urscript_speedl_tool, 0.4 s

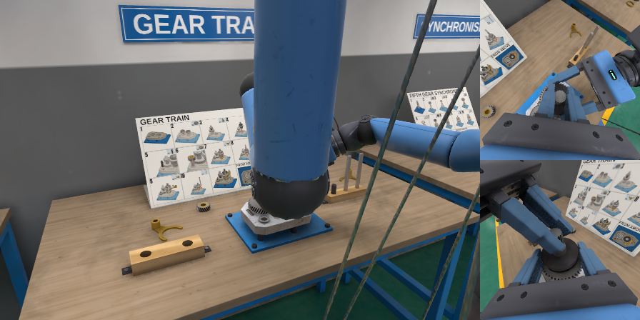R 124 308 790, -90 43 9, 10 0 99, 67. L 120 265 794, 38 77 52, 81 0 -59, 22. Base. Camera 493, 0 35 94, 100 1 0

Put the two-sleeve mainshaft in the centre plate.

speedl(in_tool([-0.019, -0.002, 0.008, 0.00, -0.01, -0.01]), a=5) # right
rq_move(99) # right
speedl(in_tool([-0.013, 0.002, 0.014, 0.00, 0.01, 0.00]), a=5) # left
rq_move(255) # left
set_base([0.000, 0.000, 0.000])
